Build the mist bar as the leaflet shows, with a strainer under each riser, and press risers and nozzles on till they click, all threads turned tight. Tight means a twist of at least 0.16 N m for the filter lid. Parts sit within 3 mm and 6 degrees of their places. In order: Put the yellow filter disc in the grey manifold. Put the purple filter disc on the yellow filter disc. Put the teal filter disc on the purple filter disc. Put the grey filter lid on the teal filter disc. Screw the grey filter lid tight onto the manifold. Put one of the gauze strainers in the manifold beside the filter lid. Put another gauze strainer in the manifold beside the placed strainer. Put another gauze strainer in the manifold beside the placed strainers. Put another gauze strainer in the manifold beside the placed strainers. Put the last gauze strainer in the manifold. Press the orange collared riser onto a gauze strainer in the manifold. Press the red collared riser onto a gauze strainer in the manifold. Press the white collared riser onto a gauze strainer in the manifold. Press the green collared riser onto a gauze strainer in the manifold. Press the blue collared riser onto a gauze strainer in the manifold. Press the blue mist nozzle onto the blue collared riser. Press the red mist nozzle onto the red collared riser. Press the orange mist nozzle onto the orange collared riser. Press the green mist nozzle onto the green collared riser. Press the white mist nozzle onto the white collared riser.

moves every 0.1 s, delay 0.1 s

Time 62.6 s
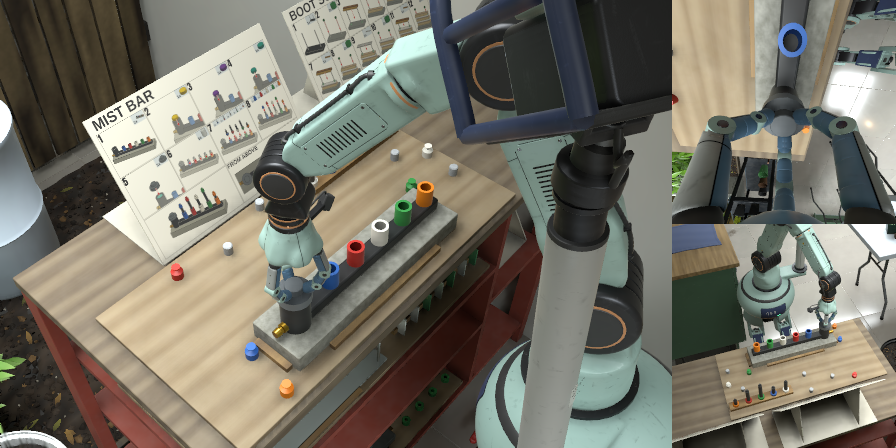C546 R484731437500600500522500403024t500479646i517510646m483511645e548610421

R500501500500555500500
R500501500500554500500i477485485m522485485
R501501500500555500500
R501500500500555500500
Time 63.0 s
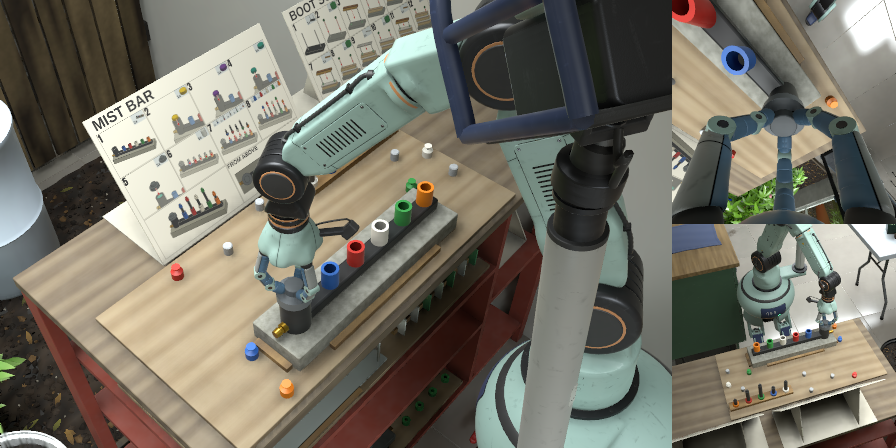C546 R484731437500600500444500417024t500479646i517510646m483511645e548610421

R501501500500555500500
R501501500500554500500
R501501500500555500500
R501500500500555499500
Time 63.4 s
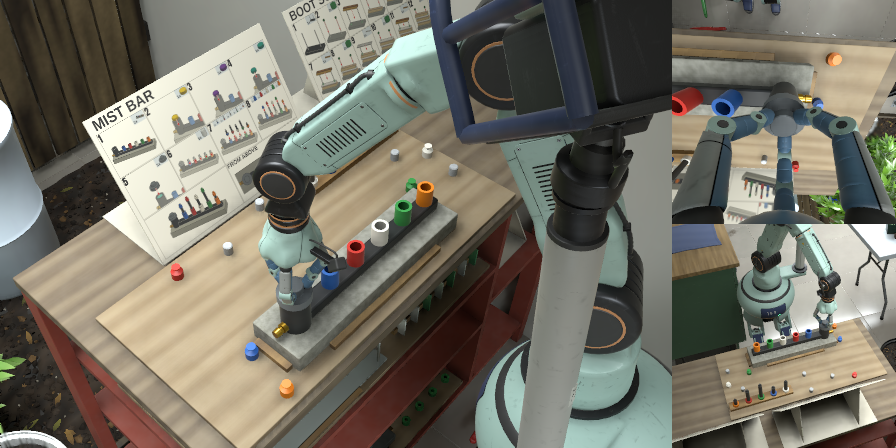C546 R484731437499600500401499484024t500479646i517510646m483511645e548610421

R501500499500555499500
R501501499501554500500
R501501499501545500500
R501501499500531500500
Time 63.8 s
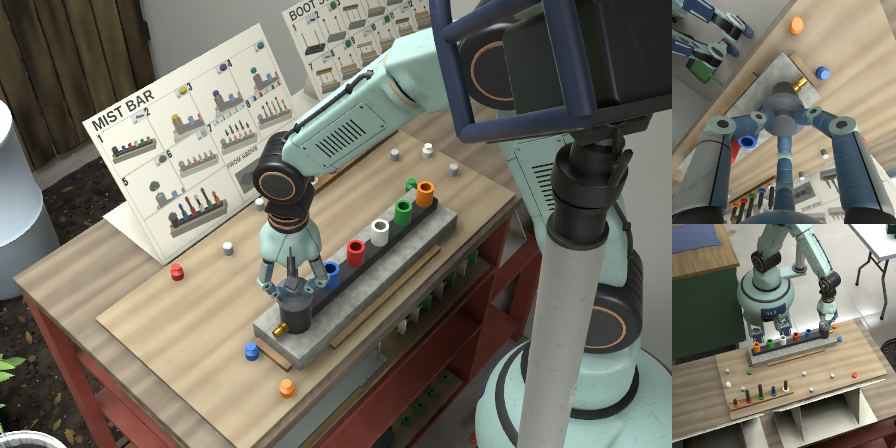C546 R484731437500600500418500557024t500479646i517510646m483511645e547611421

R501501499500520500500
R501501499500516500500
R501501499500516499500
R501501499500516499500m522484485
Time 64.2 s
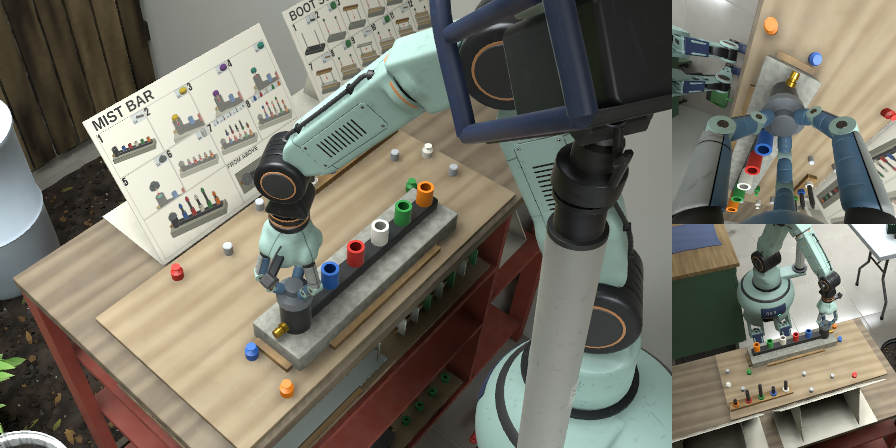C546 R484731437500600500437500577024t500479646i518510646m484511645e547611421

R500501499500515500500
R500501499500515500500
R500501499500516500500
R500501499500516499500i475487485m520482485
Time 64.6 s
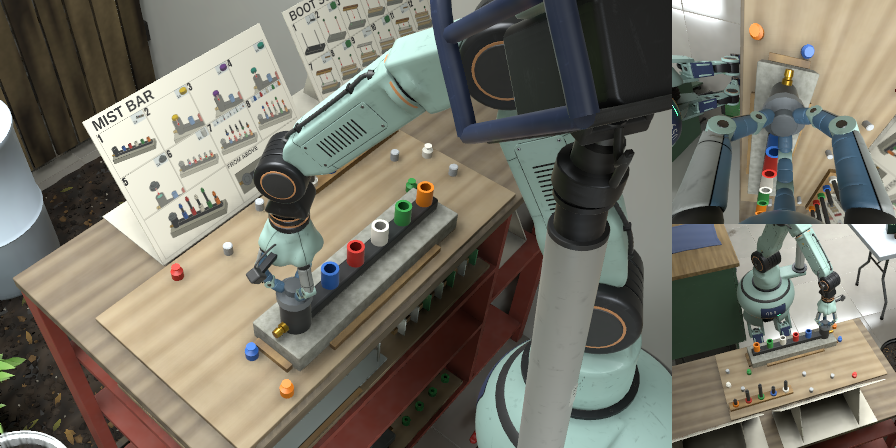C546 R484731437499600500456500590025t500479646i518509646m484511645e548611421

R500501499500514499500
R500501499500510500500
R500501499500507500500
R500501499500506500500
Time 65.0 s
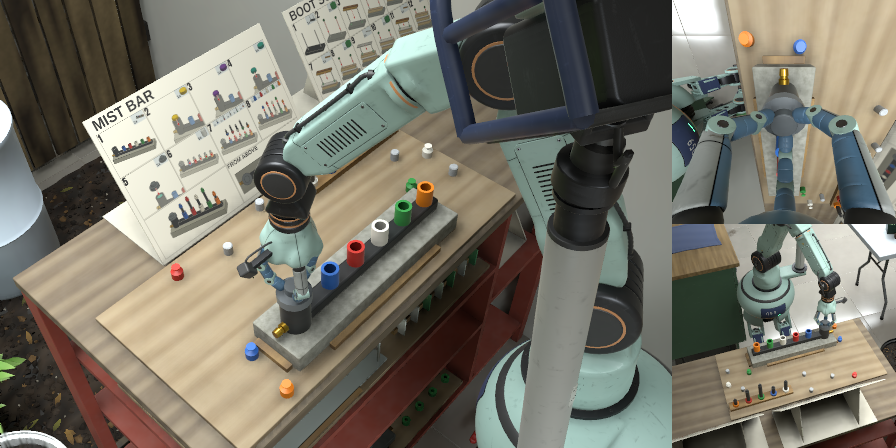C546 R484731437499600500471500596025t500479646i519508646m485512645e548610421

R500500500500498500500i474489485m519481486
R500500500500496500500
hold
hold
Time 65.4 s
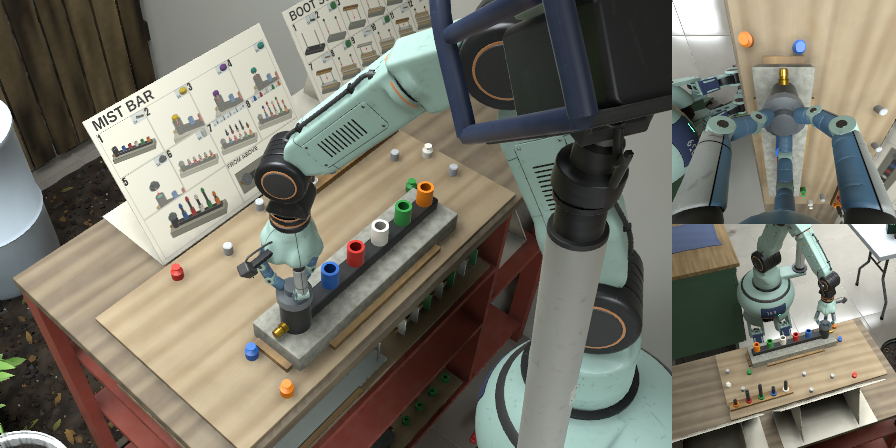C546 R484731437499600500469500595024t500479646i518509646m484511645e548610421

hold
R500500500500508500500i474489485m519480485
R500500500500514500500
R500500500500511500500
Ri473491485m518480486
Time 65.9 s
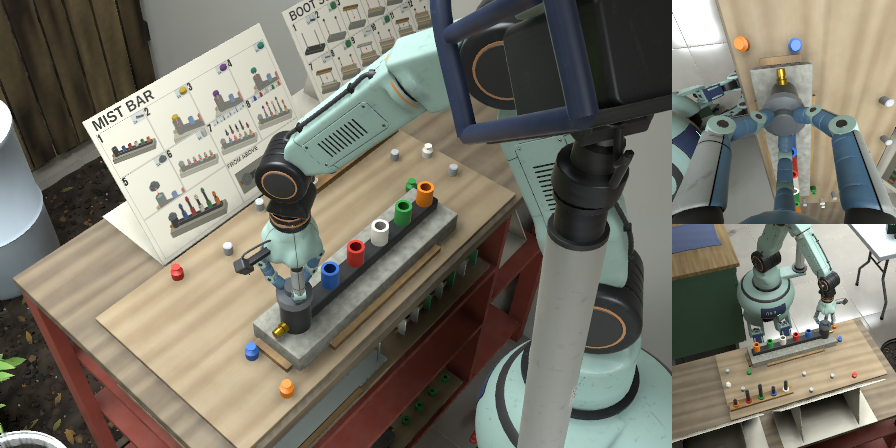C546 R484731438499600500482500598024t500479646i519508646m484511645e548610421

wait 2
Rt500511495i486495494m510490494
Rt500499500i500499500m501500500
Rt500498500i502501500m498501500
Rt500496500i503502500m496502500
Rt500495500i504504500m494502500
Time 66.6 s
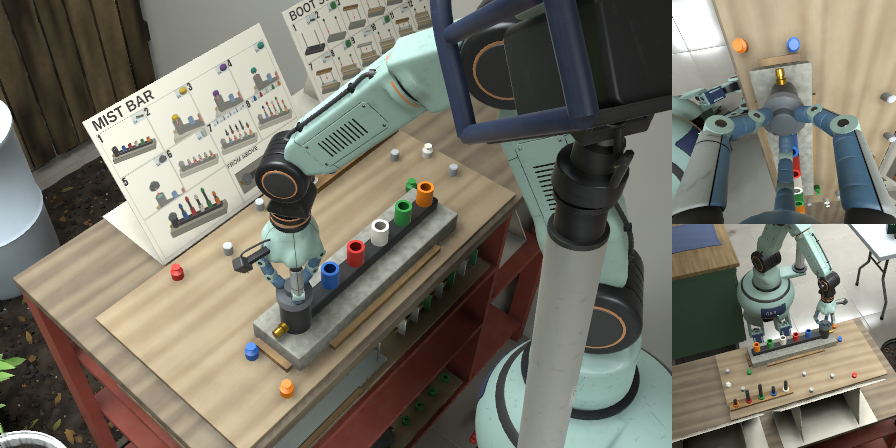C546 R484731438499600500482500598030t500476646i521509646m483513646e548610421

Rt500495500i504504500m493502500
Rm495501501
Rt500499500
Ri500501501
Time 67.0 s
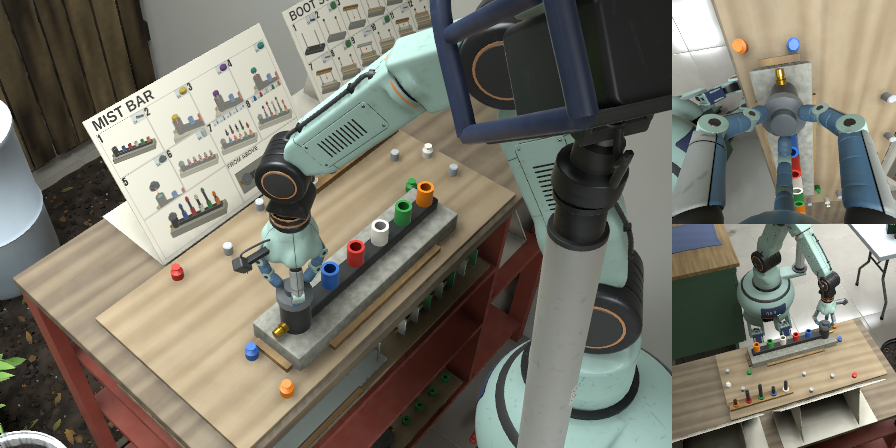C546 R484731438499600500483500598041t500471646i525513646m476515646e548610421

Rm499500500
R499494500500499500500t500502499i497500499m502498499
R499484501500497500500t500509497i489494495m511493495
R494479508500490500500t500516494i480489490m520488490
R486480520500480499500t500519492i476486487m524486487
